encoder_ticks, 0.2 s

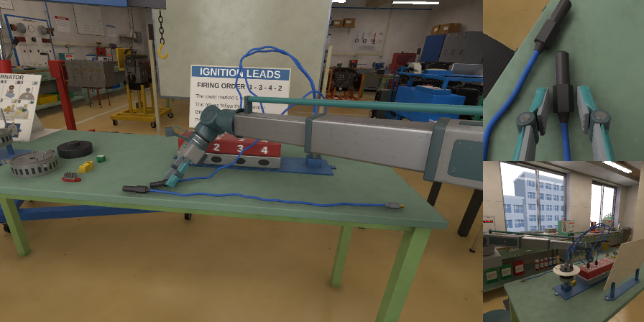R joints 35 85 206 198 38 -70 106, 882 -423 21, 56 32 -76, 50 -87 0, 31. Torso joints 582. Base. Camera 612 287 389, 7 -92 -38, -100 -9 3
2448,3014,206,198,2483,1253,3258,31,582,0,0,2048

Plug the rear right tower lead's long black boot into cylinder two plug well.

2449,3014,207,198,2483,1248,3261,0,582,0,0,2048
